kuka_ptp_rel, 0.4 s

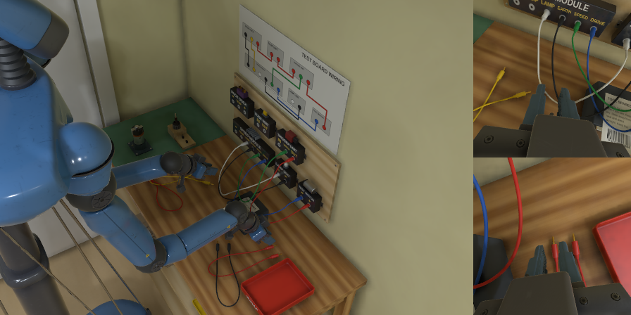R joints -7 11 77 -12 -56 21, 618 -188 64, 54 -10 -83, -18 -98 0, 22. L joints -20 -1 101 -28 -58 37, 575 131 159, 75 15 -65, 20 -98 0, 22. Torso joints 784. Base. Camera -58 -1029 1437, 40 62 -68, 84 -54 0

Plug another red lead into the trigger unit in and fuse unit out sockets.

R: PTP_REL {A1 -0.04, A2 0.07, A3 -0.57, A4 -0.10, A5 0.47, A6 0.16}
L: PTP_REL {A1 -1.32, A2 5.61, A3 -2.44, A4 1.22, A5 -17.10, A6 8.42}
